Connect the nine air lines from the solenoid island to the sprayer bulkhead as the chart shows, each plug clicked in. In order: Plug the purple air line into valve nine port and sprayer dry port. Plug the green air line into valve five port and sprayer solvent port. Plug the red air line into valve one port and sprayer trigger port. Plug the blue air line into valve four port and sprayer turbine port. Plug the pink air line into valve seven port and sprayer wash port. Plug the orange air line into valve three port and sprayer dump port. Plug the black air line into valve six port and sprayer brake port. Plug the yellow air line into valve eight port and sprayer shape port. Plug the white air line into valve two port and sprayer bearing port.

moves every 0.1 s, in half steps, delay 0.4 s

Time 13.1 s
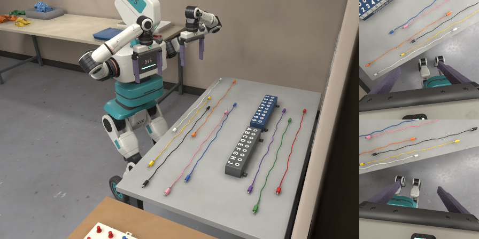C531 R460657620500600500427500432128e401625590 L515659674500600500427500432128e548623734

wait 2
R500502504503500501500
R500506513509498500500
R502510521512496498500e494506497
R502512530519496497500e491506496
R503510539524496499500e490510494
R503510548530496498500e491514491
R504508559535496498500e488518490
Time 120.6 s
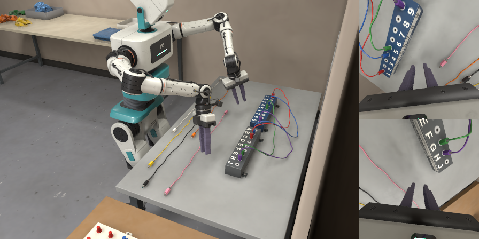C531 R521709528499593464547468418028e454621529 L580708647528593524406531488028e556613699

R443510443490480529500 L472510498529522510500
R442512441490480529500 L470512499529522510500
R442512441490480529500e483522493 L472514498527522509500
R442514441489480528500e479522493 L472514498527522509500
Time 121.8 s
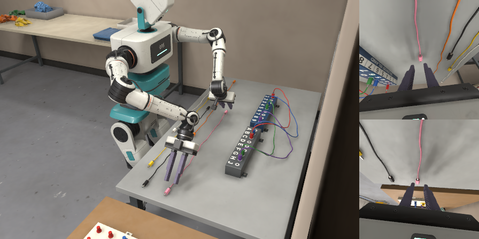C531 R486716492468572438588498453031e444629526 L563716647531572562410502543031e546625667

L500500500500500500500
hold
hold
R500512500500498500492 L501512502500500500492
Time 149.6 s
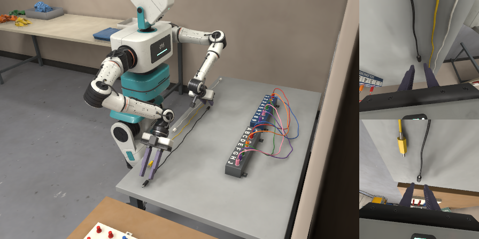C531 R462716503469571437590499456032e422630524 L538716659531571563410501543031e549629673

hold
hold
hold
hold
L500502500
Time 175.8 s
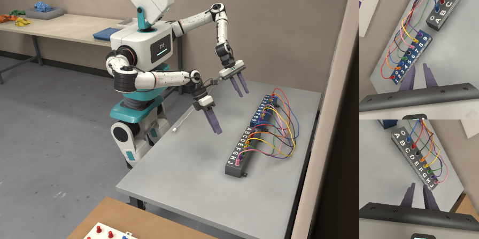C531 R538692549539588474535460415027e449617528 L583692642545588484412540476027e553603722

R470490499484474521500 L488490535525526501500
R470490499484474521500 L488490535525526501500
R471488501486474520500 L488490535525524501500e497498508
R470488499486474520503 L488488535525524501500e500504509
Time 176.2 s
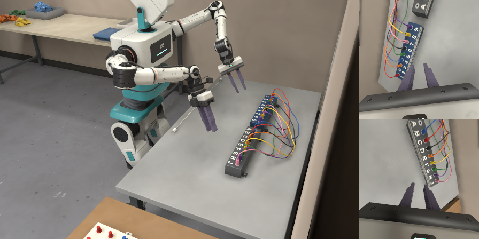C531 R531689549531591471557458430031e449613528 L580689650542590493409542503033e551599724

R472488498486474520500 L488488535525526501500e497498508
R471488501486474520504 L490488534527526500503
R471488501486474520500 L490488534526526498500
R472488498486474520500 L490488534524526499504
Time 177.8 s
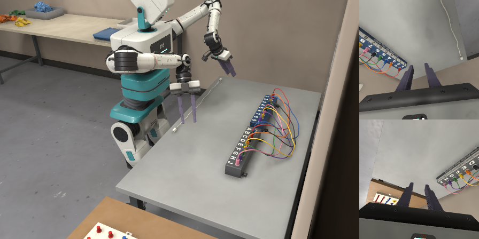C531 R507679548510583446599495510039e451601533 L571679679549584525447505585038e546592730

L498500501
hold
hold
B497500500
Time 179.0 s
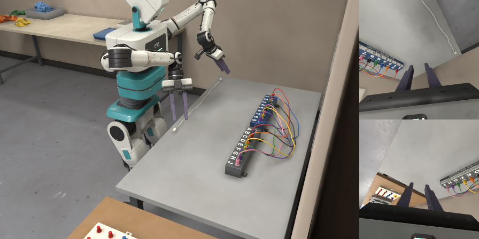C531 R498677551509582443599500515039e445600536 L564678684551582527452501588038e540592733

hold
hold
R496512515500506500500 L500512522502494499500e509526518
R493524532498512501500 L501524548504488498500e510540535
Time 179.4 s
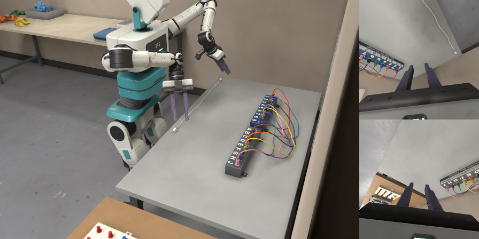C531 R499678551509582443599500515039e446600536 L565678684550582527452500588038e540591733

R494534547496516502500 L505536569503484496500
R491542555497518499497 L504542581503482496500
R487546560497520499500 L501546589505480496500e496558560
R487548564498522501500 L502546595506478495497e491570569
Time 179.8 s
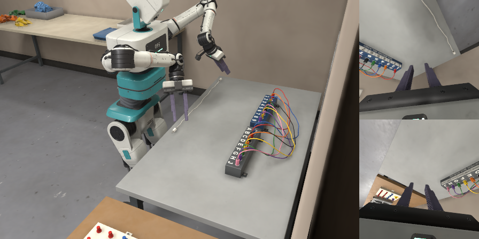C531 R499681556505581442600501509039e451601538 L565681691549581532446500584038e542596737

R488548566498522501500 L505548596505476496500e482568567
R488548566498522501500 L504550594505476496500e473572569
R487550564498524501500 L502548595506478495500e465572566
R487550564498522501497 L502548595506478495497e460558560
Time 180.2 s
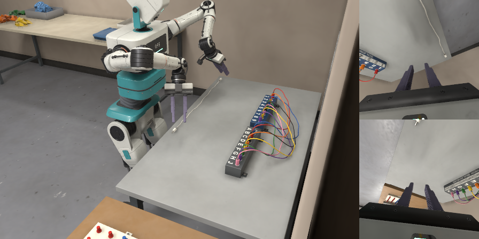C531 R496692569495580440600501493036e469605547 L566692711546578542434499575038e540608750

R488550566498522501500 L504548594506478495500e456554555
R488548566497522499500 L502548595505478496500
R487546564498520501500 L502546590505480496500
R489544559498518501500 L501542584505482496500
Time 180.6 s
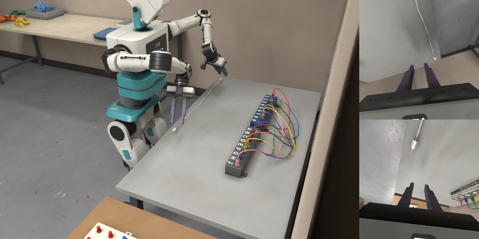C531 R493703584484578439597501476033e484615559 L566703732540575553421499562033e533623765

R492538546500514500500 L500534569505486496500
R493526535500512500500 L500526551503488496500
R495516522 L500516531
R497510512500504500500 L502510517500496500500
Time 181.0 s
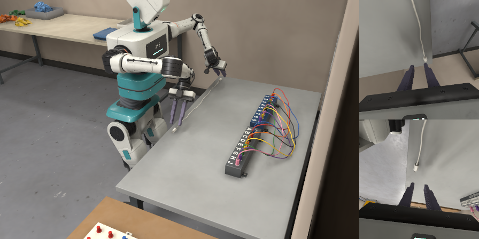C531 R491713598475576441592500461033e492626572 L567713752533572561413499549033e523630774

R501506506 L500506509
R500504504 L502502504
hold
R500500500 L500500500
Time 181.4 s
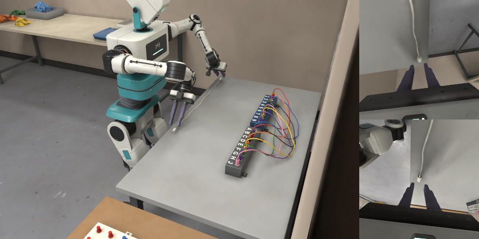C531 R490716602471576442590500456033e494631576 L567716759531571563410500544033e520631776

hold
hold
R499512498500500500490 L497512499500500500490
R498524496 L495524498
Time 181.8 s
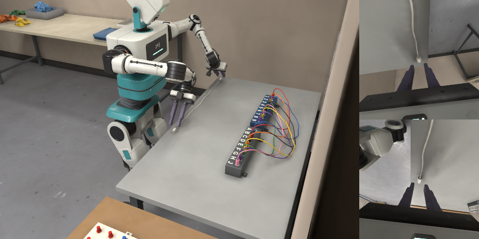C531 R490717602471576442590500456033e495631577 L567717759531571563410500544033e520631776

R498526496 L495526498
R499522498 L497522499e507510492
R500520500 L498520501e502512495
R500516500 L500516500500498500500e505510496
R500508500 L500510500
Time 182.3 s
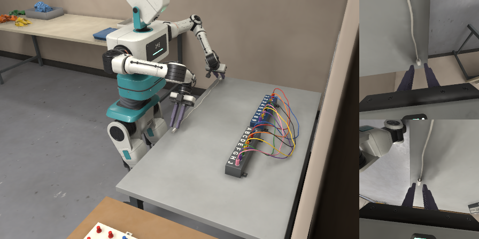C531 R490721602471576442590500456023e495634577 L566721759531571563410500544032e522632775

R500504500
hold
R500504500502500499476 L500504500500502500477
hold
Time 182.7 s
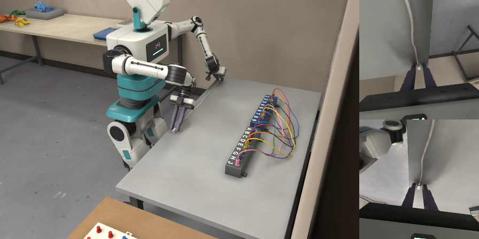C531 R489724602472576442590500456024e495636577 L566724759531571564410500543023e523634774

L500504500498500501500
hold
hold
hold
R500500500 L502500499
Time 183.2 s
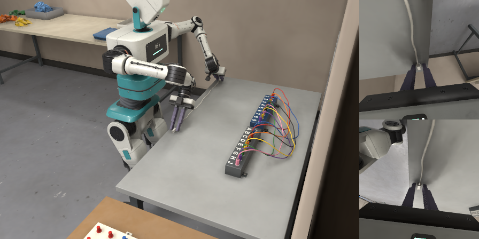C531 R490724602472577442590500456015e495635577 L566724759531570564410500544021e523634774

R506480504501504497500 L503480492496498500500
R516454506503506492500 L506452481492494497500
R530434498505510487500e492444479 L515434471487490495500e490492507
R546426489506514484500e488416479 L528426457484488494500e499484498
R559430475506516481500e480416472 L548430448481484494500e516482488
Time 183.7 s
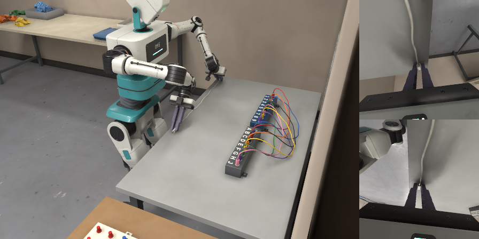C531 R490722602472577443589499455014e494634577 L566722758531572563410501543015e522633774

R571438463506518477500 L561438439478482491500
R576444456508518476500 L566444434476482492500
R579446452508518476500 L569446433476482492500
R580448450507518474500 L572448434475482490500
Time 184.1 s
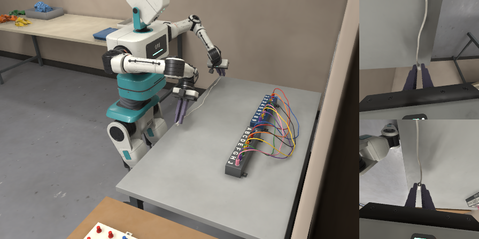C531 R500707600477583449584490447014e492618571 L573707749528578556406510534015e522630775

R579450448507518474500e468470467 L572450434475482490500
R579450448507518474500e471472472 L572450434475482490500
R581452447507518474500e476480478 L574452433475482490500
R583454446507518474500 L577454434475482490500
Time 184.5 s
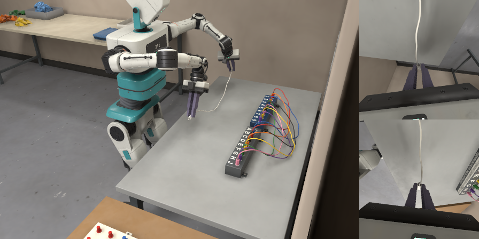C531 R515696591485589456574481436014e484611561 L586696736526585546404519519014e531626767

R585456447509518473500 L577454434474482488500
R585456447508520471500 L578456433472480489500
R584458448507522470500 L578458433472480489500
R585462450509522469500 L578462435471480487500
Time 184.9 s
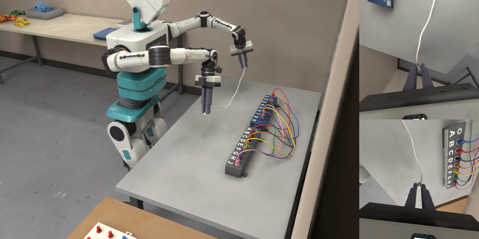C531 R535684578498593464557472423014e479606556 L605683719526591531404528498014e539622756

R584468452509522469500 L577466440471478487500e522488445
R581472456509520469500 L575472443471478487500e521486443
R578478460507520470500 L574476446471478487500
R575484463510522471500 L570482452471478487500
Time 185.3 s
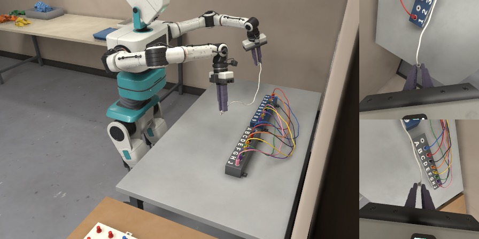C531 R554674566514595470537467413014e477607554 L622674704529594515408532476014e546619743

R573488467509522469500 L568490458471480487500
R568496471509522469500 L566496461471480487500
R566502476509522469500 L560500464471478487500
R566508485509520469500 L555506462471478487500
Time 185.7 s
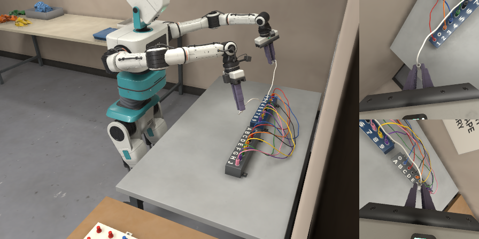C531 R570669557528592473517468407014e479609555 L636669693534594502416531456014e550618729

R564510495509520469500e514516511 L549512458470478488500
R563516507510522471500 L538518450471478490500
R561524519510522471500 L526522443472478489500
R559536543508520471500 L508530429472478489500
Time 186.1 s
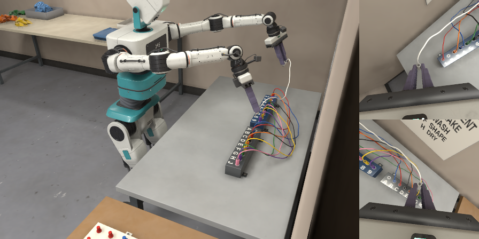C531 R585668551544586474494474404014e482614557 L650668684543589487427526436014e552620719

R556542564508520471500 L486540422472480489500e501528538
R543546584507518474500 L464546422476482492500
R524548595507514479500 L445546429479486493500
R493540595505512482500e509510518 L424538450482490495500
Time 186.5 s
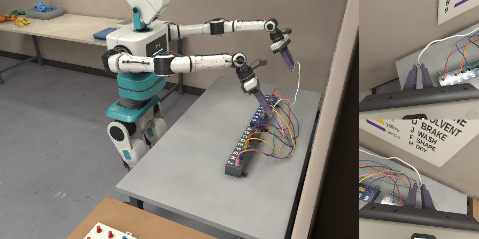C531 R599672552557577471473485405014e486619562 L657672672553582477442515420014e553626718

R462530586505510487500e499496498 L407530479485492496500
R431516567e485486474 L401518513
R414514547502502499500e477482462 L409516538496498502500
R433542522e484504472 L441540538
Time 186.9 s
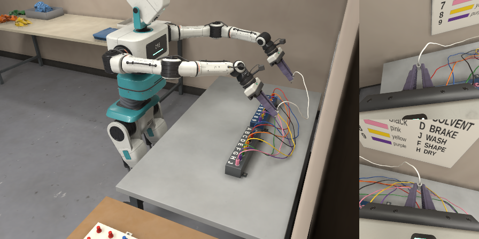C531 R606683573567566467458497409014e491625569 L645683654562572470454503411014e551631729

R466572503e494530487 L477570525
R493576495e502540499 L501576511
R505562493e505534506 L510562502
R506538495 L508538498
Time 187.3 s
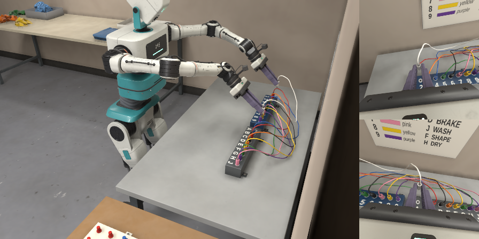C531 R591687584569564466456500410014e488623563 L628687659564570468456500410014e546633745

R504522498 L504522498
R502510499 L502510499
R500506500
hold
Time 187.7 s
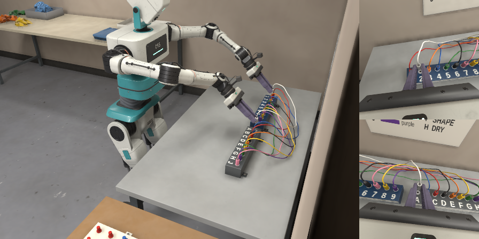C531 R590702583568565466456499410014e489631564 L627702660563571468456499410014e546638744

hold
R499500498 L500500500
hold
hold
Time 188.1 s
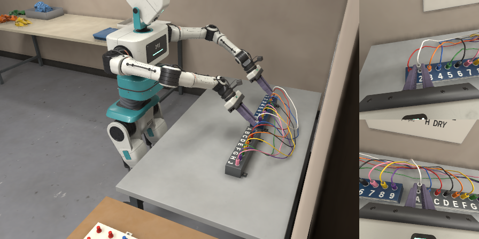C531 R590704583568565466456500410014e489632564 L628704660563571468456499410014e546639743

hold
R499506498502500499500 L500504500
R499510498 L500508500501500497500
R499512498502500499500 L500510500
R500510500 L499510498
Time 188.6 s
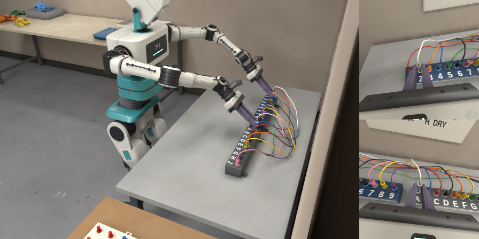C531 R590704583568565466456500410014e489632564 L628704660563571469456500410014e546639743

R500508500 L500508500
R500508500 L500508500
R500508500 L500508500
R500512500 L501510497
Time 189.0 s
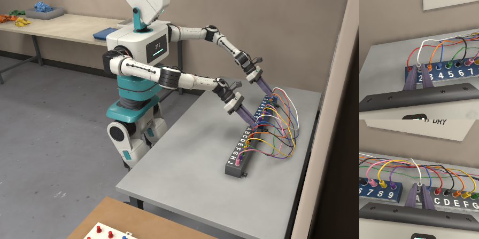C531 R590706583569565467456501410014e488633564 L628706660564570469456500410014e546640743

R500520500 L502514499
R500526500 L502518499
R500532500 L502524499
R500540500 L502526499e503504492
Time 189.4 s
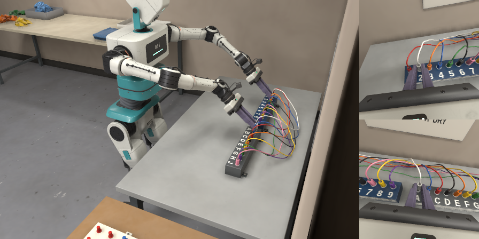C531 R590707583569564466456501410014e488634564 L627708660564570469456500410014e546641743

R500546500 L502528499e503502492
R500552500 L504534498
R500554500 L504534498
hold
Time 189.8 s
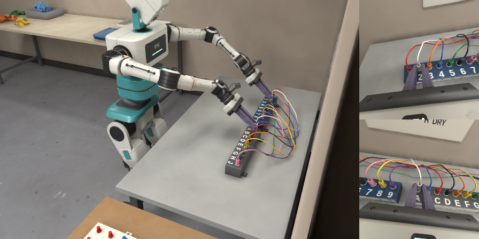C531 R590707583571562465455501410014e488635564 L627709660565569468456501410014e546642742

R500548500 L502520499
R500540500 L502512499
R500534500 L504504498
R500528500 L504498498
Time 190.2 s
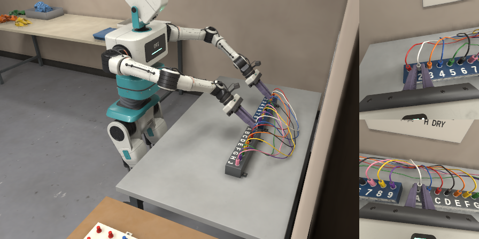C531 R590707583571560465455501411014e489636565 L627710660566569468456501410014e546642742

R498526501
hold
R498526501 L502496499
hold
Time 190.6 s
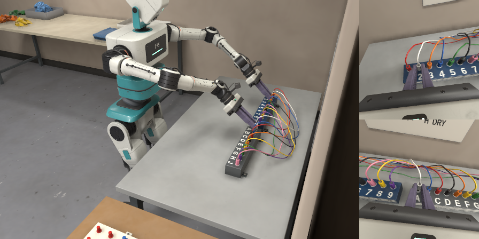C531 R590707583570562465455501410014e488635564 L627710660564570469456500410014e546642742

hold
L502498499
L502500499500500500515
L502500499500500500508
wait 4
R498524501
R498510501e500492500
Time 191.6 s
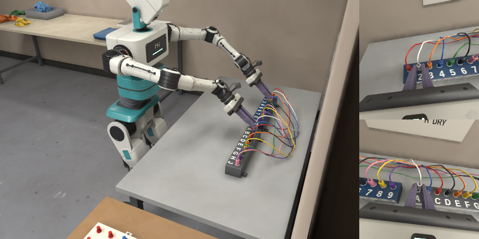C531 R590707583570563466456501410014e488635564 L628710660564570469456500410016e546641742

R498496501e498486496
R496488502e498484496
R498484501
R500488500
